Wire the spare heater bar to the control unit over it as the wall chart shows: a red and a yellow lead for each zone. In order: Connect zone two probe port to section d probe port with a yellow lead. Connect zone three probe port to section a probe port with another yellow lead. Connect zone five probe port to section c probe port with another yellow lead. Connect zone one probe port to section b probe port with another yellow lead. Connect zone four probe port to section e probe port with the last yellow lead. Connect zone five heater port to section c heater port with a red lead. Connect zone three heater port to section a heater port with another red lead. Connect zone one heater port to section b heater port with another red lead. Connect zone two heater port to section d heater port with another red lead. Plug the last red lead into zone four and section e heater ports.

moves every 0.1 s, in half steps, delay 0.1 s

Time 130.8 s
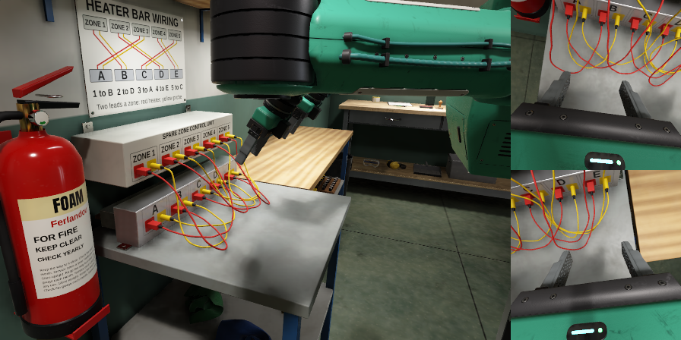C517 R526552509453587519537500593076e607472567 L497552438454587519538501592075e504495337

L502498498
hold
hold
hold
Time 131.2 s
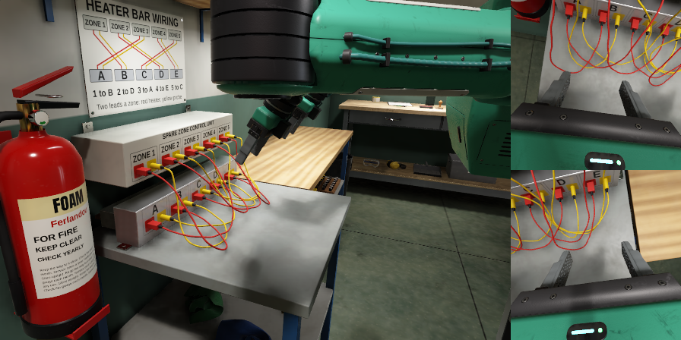C517 R526552509453587519537500593076e607472567 L497552438454587519538501592075e504495337

hold
hold
hold
hold
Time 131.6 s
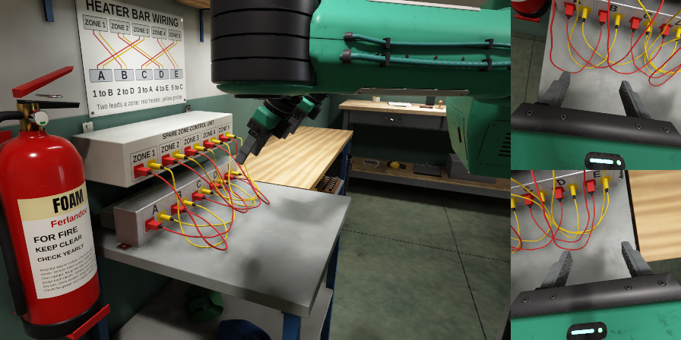C517 R526552509453587519537500593076e607472567 L497552438454587519538501592075e504495337

done
